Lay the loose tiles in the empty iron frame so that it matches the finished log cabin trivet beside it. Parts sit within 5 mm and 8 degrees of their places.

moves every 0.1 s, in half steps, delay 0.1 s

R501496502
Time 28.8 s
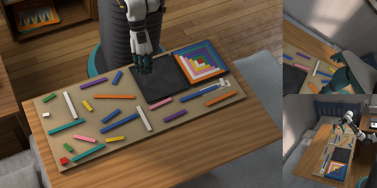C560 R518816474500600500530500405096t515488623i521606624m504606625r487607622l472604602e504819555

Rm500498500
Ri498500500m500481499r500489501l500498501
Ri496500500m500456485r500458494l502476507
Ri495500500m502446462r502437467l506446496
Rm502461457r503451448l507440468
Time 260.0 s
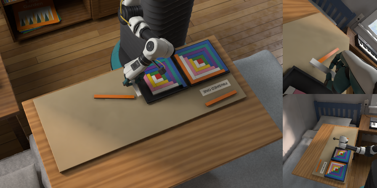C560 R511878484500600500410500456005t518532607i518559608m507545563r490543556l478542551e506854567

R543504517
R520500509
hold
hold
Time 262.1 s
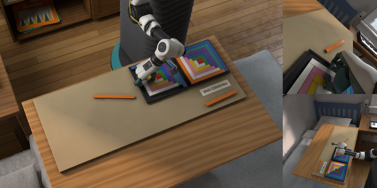C560 R522885489501600499410500456013t518527607i518566608m507544566r490542558l478541552e515857573

Rm500500505r500499504l500500504
Rt500501500m500499505r500500503l500500502
Rr500500502l500500502
Rr500500502
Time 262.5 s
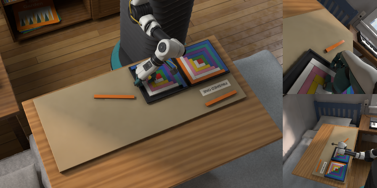C560 R522886489501600499410500456014t518527606i517567607m507544573r490541563l478540557e515857573

Rr500500502
Rr500500502l501500501
hold
hold
R500496502l500499501
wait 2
R502488500
R508478500500496500500
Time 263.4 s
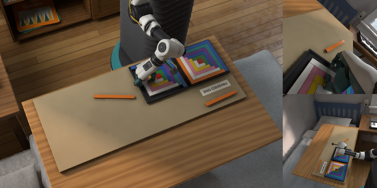C560 R522885489501600499410500456013t518527606i517567607m507544574r490541566l478539560e515857573

R530468497500486500500
R555466495500472500500
R585470489500456502500
R607478486500444502500
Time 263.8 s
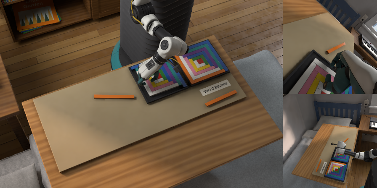C560 R527881488501600500414501449013t518527606i517567607m507544574r490541566l478539560e519856572

R619488485500438500500
R621492485498438500500
R621496485498436500500
R619496485498436500500
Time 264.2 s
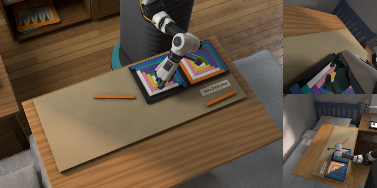C560 R549879484500600500440500420013t518527606i517567607m507544574r490541566l478539560e532854574

R620496483500436498500
R620496483500436498500
R620496483500438500500
R621498485498438500500
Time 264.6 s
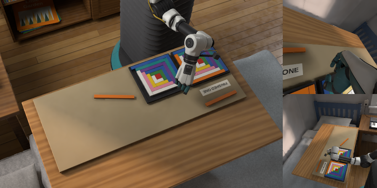C560 R571878481500600501478501403013t518527606i517567607m507544574r490541566l478539560e542850574

R621506485499438498500
R619516485499438498500
R609520486499442498500
R596518489499450498500
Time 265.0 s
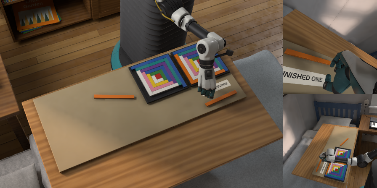C560 R595880477499600500519500402013t518527606i517567607m507544574r490541566l478539560e550842570

R570514491500462498500
R547510493500474500500
R523504498500486500500
R508500502
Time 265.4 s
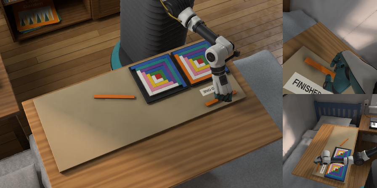C560 R610883475499600500545501411013t518527606i517567607m507544574r490541566l478539560e556833563

R501496502499500498500
hold
hold
R500508502
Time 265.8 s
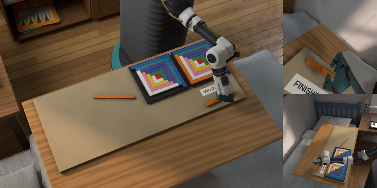C560 R611884475500600500547500412013t518527606i517567607m507544574r490541566l478539560e556832563

R500518502
R500520502
R500512502
R500506502
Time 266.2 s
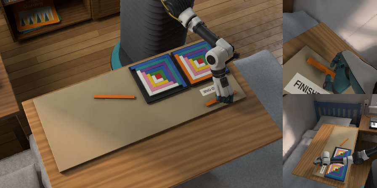C560 R611887474500600500547500412013t518527606i517567607m507544574r490541566l478539560e556832563

hold
hold
hold
Rt500505500i501495500
hold
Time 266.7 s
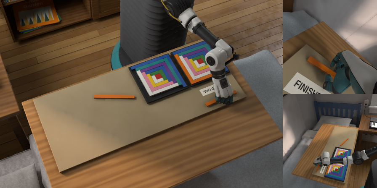C560 R611888474500600500547500412013t518527606i517567607m507544574r490541566l478539560e556832562

Ri501495500
Ri500495500
Ri500495500
Rt499502500i500495500
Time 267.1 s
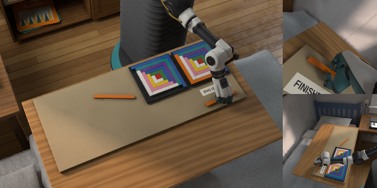C560 R611888474500600500547500412005t518532607i518561608m507544574r490541566l478539560e556832562

Rt500499499i500499499
Rt500502498i500497498m500500499r500500498l501501499
Rt501505497i501495497m500500497r500500497l501500497
Rr500500497l501500497
Rm500500497r500500497l501500497
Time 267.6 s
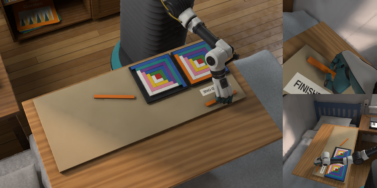C560 R611888474500600500547500412005t518532606i518559608m507544572r490541565l479539558e556832562

Rm500500497r500500497
Rm500500497r500500497l500500498
Rm500500497r500500497l500500498
hold
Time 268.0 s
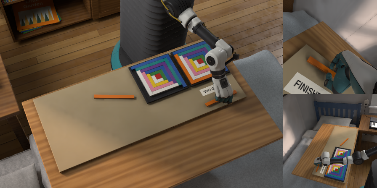C560 R611888474500600500547500412004t518532606i518559608m507544568r490540561l479539555e556832562

Rm500500497r500501497l500501498
R499488504
R497476503m500500497l500501498
R487462503m500501498r499501498l500501499
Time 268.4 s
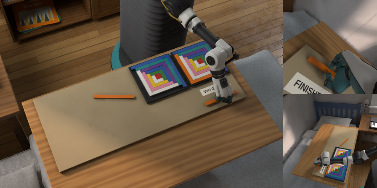C560 R610887474500600500547500412004t518532607i518559608m507544565r490541557l479540552e556832563

R472454505
R445452507
R422456507500502500500
R395472507
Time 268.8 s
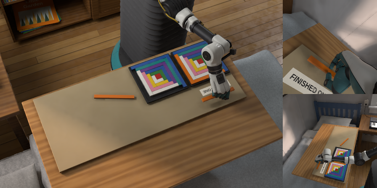C560 R604879475500600499546499411005t518532607i518559608m507545563r490542556l478541551e553836565

R378486508502502500500
R368496508502502500500
R368496508
R368498508500504500500
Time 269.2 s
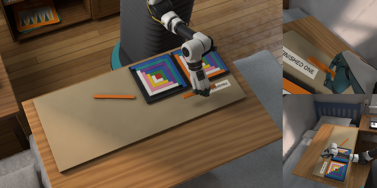C560 R581877476500600500545500411005t518532607i518559608m507545563r490542556l478541551e539847568

R371498511
R386500510
R401502508501502502500
R431504505
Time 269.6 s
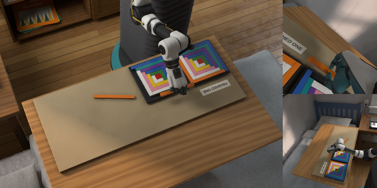C560 R557878478500600499544499410005t519532607i518559608m507545563r490542556l478541551e518855569

R453506505
R479502503
hold
hold
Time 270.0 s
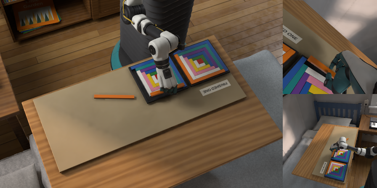C560 R549879478500600500543500410005t519532607i518559608m507545563r490542556l478541551e507855569

hold
R500508502500494498500
R500518500501490496500
R498522501
R500516502500496498500
